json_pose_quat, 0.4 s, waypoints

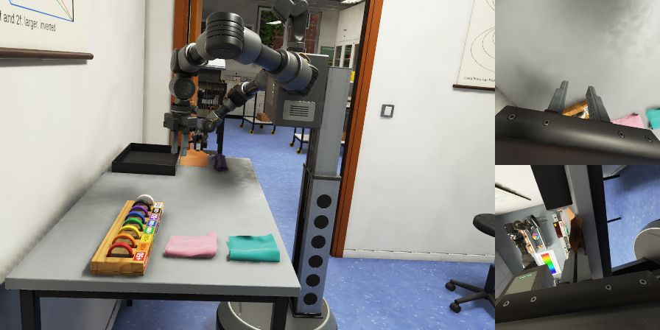R 431 -357 18, -1 98 -18, 0 -18 -98, 2. L 459 327 167, 0 0 -100, -76 65 0, 33. Base. Camera 337 1621 464, -8 -97 -25, -99 6 9
{"right": {"position": [0.431, -0.357, 0.018], "rotation": [0.640, -0.769, -0.005, 0.005], "gripper": 0.002}, "left": {"position": [0.459, 0.327, 0.167], "rotation": [0.001, -0.420, 0.907, -0.001], "gripper": 0.033}, "base": [0.000, 0.000, 0.000]}

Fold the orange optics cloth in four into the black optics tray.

{"right": {"position": [0.431, -0.352, 0.040], "rotation": [0.557, -0.831, -0.005, 0.004], "gripper": 0.000}, "left": {"position": [0.460, 0.327, 0.167]}}
